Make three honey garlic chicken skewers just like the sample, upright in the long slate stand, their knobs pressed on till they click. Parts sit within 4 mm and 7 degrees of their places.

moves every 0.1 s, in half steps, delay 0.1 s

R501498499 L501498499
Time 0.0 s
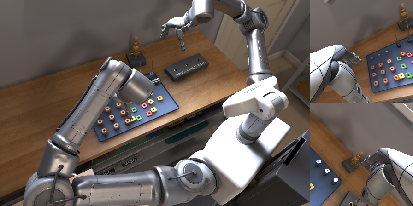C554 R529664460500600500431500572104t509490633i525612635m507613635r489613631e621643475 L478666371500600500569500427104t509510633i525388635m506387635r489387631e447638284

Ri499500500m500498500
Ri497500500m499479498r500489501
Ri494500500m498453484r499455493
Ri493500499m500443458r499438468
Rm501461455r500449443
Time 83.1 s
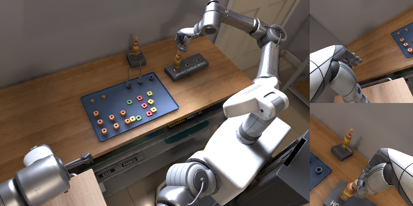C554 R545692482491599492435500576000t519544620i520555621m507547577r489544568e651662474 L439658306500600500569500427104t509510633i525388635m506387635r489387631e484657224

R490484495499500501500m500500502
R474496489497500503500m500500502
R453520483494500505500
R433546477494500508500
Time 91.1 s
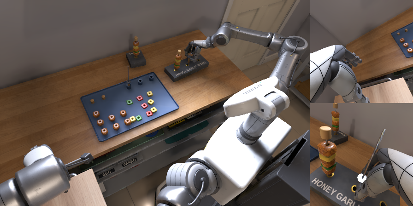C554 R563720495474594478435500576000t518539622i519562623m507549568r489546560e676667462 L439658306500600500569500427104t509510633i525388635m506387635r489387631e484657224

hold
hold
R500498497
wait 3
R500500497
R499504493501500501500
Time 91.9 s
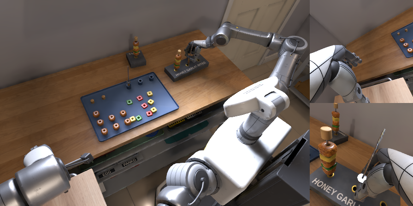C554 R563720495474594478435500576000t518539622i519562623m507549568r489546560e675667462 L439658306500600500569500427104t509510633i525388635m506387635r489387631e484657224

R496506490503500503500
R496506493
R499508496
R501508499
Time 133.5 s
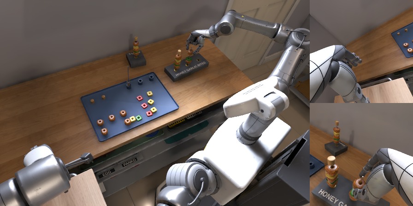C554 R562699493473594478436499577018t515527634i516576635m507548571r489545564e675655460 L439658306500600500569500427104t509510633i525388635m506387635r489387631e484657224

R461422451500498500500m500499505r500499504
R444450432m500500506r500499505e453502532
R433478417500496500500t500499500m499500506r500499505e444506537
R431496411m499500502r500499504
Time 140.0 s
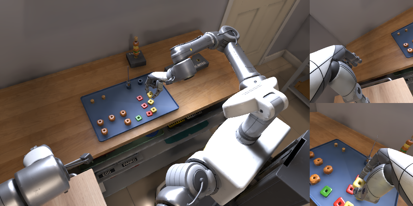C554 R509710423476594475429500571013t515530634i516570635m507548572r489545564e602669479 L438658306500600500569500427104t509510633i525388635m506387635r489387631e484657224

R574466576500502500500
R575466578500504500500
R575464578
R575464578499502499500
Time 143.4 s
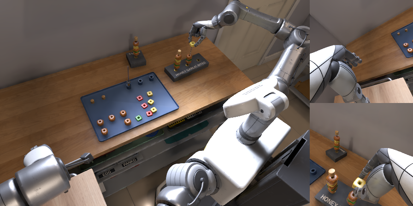C554 R562689494474594478435500576012t515530634i516570636m507548571r489545564e674652460 L439658306500600500569500428104t509510633i525388635m506387635r489387631e484657224

R503528500t499506499
R500538500t499505499
R501544499t498505499i501494498
R501548499t498505499
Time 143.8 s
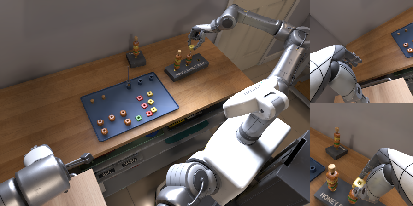C554 R562695494474594478435500576012t515530634i516570636m507548571r489545564e675653460 L439658306500600500569500427104t509510633i525388635m506387635r489387631e484657224

R501548499t498506499
R501536499t499506499i501495499
R501520499t499506498
Rt499506498
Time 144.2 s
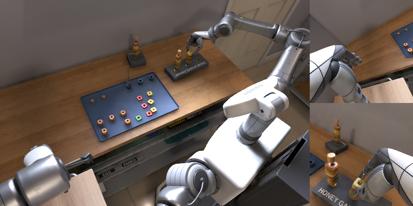C554 R562705494474594477435500576012t515530634i517569635m507548571r489545564e675655460 L439658306500600500569500427104t509510633i525388635m506387635r489387631e484657224

R501500499t499506499
Rt498506499
Rt498506499
Rt499504499i500496499
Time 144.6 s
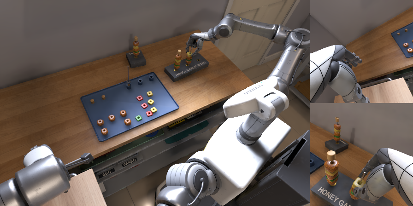C554 R562706494474594478435500576012t515530634i517570636m507548571r489545564e675656460 L439658306500600500569500427104t509510633i525388635m506387635r489387631e484657224

R501500499t500501500i500499500
Rt500499500i500501500
R501500499
R501500499t500499500i500501500
Rt500499500i500501500
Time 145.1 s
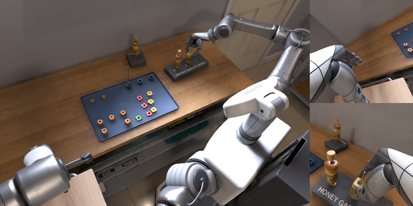C554 R562706494474594478435500576014t515529634i517571636m507548572r489545564e675656460 L439658306500600500569500428104t509510633i525388635m506387635r489387631e484657224

R501494499t499497500i500503500
R501474499t499495500i500506500m500500502r500499502
R501450499t500497500i500505500m500501503r500499504
R496424493t500498500m500499506r500499505
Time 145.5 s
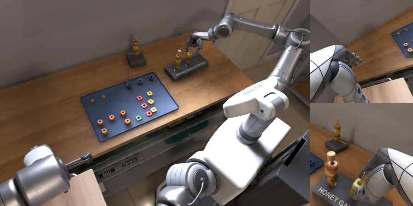C554 R562705494474594478435500576019t515526634i517575636m507548572r489544565e675655460 L439658306500600500569500427104t509510633i525388635m506387635r489387631e484657224

R488410481500498500500m500499505r500500504
R465422459500492500500m500499504r500500503
R444448432500488500500i499500500
R429474418500486500500m500500502
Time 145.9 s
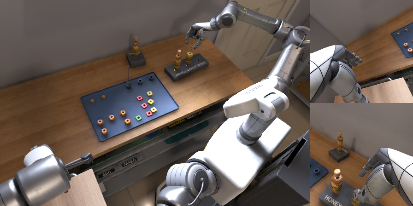C554 R558688489474594477433500574022t514524634i517578636m507547578r490544570e672654462 L439658306500600500569500428104t509510633i525388635m506387635r489387631e484657224

R428492414500486500500e434512541
R428504414500486500500e430512539
R429512413500484500500
R429520413500484500500
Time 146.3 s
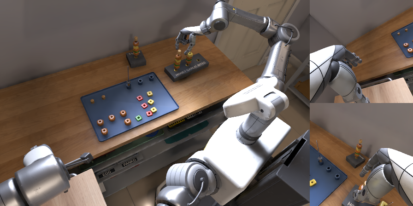C554 R543685471477594475426500567022t514524634i516578636m507547580r490544571e659656470 L439658306500600500569500427104t509510633i525388635m506387635r489387631e484657224

R429524416500486500500
R431530417500486500500
R432534419499486501500
R435538419499486501500
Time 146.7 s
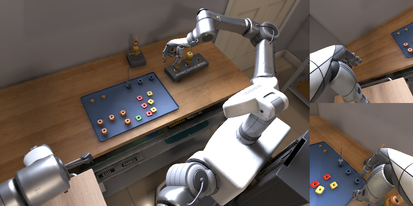C554 R527691453481594473419500559022t514524634i516578636m507547580r490544571e640661477 L439658306500600500569500428104t509510633i525388635m506387635r489387631e484657224

R436542420501486501500
R435544422501486501500e402520508
R435546422499488501500
R437546422499488501500
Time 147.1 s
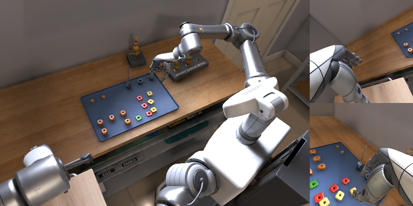C554 R513700435484594471413500550022t514524634i516578636m507547580r489544571e618666480 L438658306500600500569500428104t509510633i525388635m506387635r489387631e484657224

R437548422500486500500
R436546423501486501500
R436544423500488503500
R439544426500488503500
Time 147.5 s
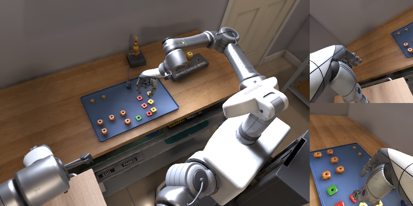C554 R498711418487594469409501541022t514524634i516578636m507547580r489544571e596672478 L438658306500600500569500428104t509510633i525388635m506387635r489387631e484657224

R443542430501488501500
R453534442500490500500
R465524456499494501500
R479514473500496503500
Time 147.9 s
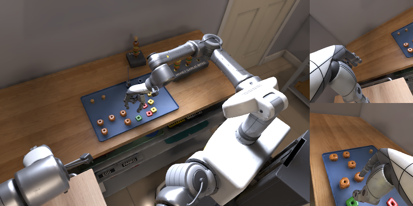C554 R486720403490594468405501533022t514524634i516578636m507547580r489544571e578678471 L438658306500600500569500428104t509510633i525388635m506387635r489387631e484657224

R489508485
hold
hold
hold
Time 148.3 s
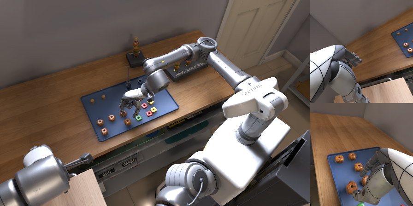C554 R482722398490594468405500531022t514524634i516578636m507547580r490544571e574680469 L438658306500600500569500427104t509510633i525388635m506387635r489387631e484657224

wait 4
R504498502
hold
hold
hold
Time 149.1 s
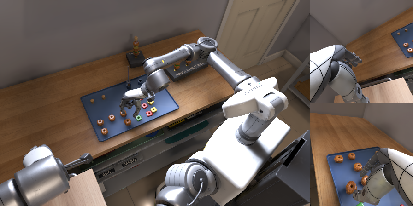C554 R483722399489594468405500531022t514524634i516578636m507547580r489544571e574680469 L438658306500600500569500428104t509510633i525388635m506387635r489387631e484657224

R499516493500498500500
R495534486500496500500
R494540484497496500500
R495536486499496501500
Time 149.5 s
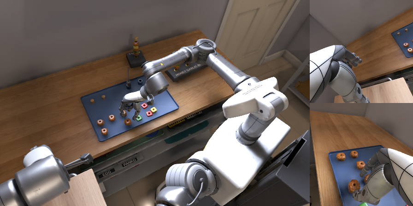C554 R482727397490594467404500529022t514524634i516578636m507547580r489544571e573682469 L438658306500600500569500428104t509510633i525388635m506387635r489387631e484657224

R499528490
R502516493
hold
hold
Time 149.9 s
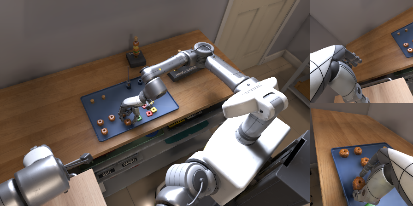C554 R481733395491594467404500528022t514524634i516578636m507547580r489544571e572687467 L438658306500600500569500427104t509510633i525388635m506387635r489387631e484657224

hold
Rt500504500i500495500
Rt501505500i500493500
Rt501505500i500493500
Rt501504500i501493500
Rt500503499i501495498
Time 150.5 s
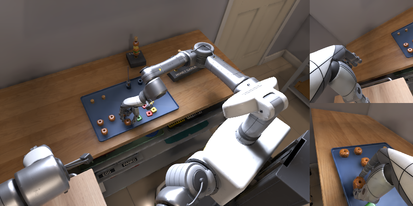C554 R481733395490594467404500528016t515528634i516573636m507547580r489544571e572687467 L438658306500600500569500427104t509510633i525388635m506387635r489387631e484657224

Rt500506499i501493498m500500497r500500497
R503488500t500506498i500495498
R503468500t501508499i501494499m500500496r500500497
R508450506500502500500i501494499m500500497r500500497
